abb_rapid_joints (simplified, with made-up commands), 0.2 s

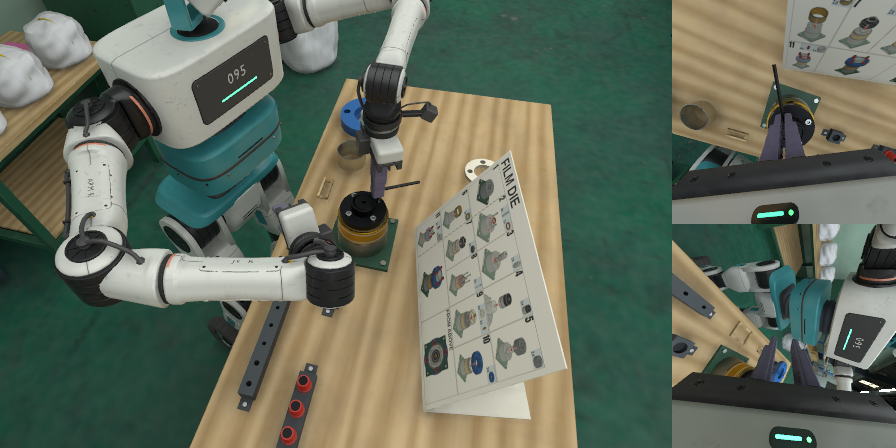R joints 93 38 -94 74 -30 111 -14, 369 -150 232, -75 43 -50, -44 25 86, 26. L joints 110 22 -103 97 -73 84 -61, 441 63 160, 0 1 -100, 74 -68 0, 5. Torso joints 387. Base. Camera 734 -472 824, -37 49 -79, 82 58 -3
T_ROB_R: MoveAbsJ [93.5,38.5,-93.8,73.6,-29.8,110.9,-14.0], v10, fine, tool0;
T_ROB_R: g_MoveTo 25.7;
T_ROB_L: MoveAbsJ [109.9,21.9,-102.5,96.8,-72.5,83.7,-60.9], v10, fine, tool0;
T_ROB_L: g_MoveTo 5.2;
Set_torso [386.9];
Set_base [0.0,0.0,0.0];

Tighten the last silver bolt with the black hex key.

T_ROB_R: MoveAbsJ [93.5,38.5,-93.8,73.7,-29.8,110.9,-14.1], v10, fine, tool0;
T_ROB_L: MoveAbsJ [108.2,22.9,-100.5,97.2,-73.5,84.9,-90.1], v40, fine, tool0;
T_ROB_L: g_MoveTo 0.0;
Set_base [-0.1,0.1,0.0];
